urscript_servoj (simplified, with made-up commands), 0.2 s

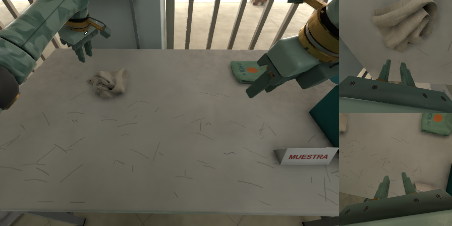R joints 140 55 -100 130 -109 95 24, 463 -189 197, 32 12 -94, 37 -93 1, 34. L joints 98 19 -54 46 85 -125 -53, 735 300 113, 21 28 -94, -91 40 -9, 27. Torso joints 187. Base. Head 0 50. Camera 214 0 414, 64 0 -77, 0 -100 0
right: servoj([2.4364, 0.9639, -1.7479, 2.2682, -1.9048, 1.6648, 0.4189])
right: rq_move(176)
left: servoj([1.7029, 0.3241, -0.9509, 0.8104, 1.4760, -2.1818, -0.9286])
left: rq_move(193)
set_torso([0.187])
set_base([0.000, 0.000, 0.0000])
set_head([0.0004, 0.8716])

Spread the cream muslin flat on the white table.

left: servoj([1.6963, 0.2999, -0.9941, 0.7646, 1.4000, -2.1278, -1.0445])
set_head([0.0013, 0.8687])
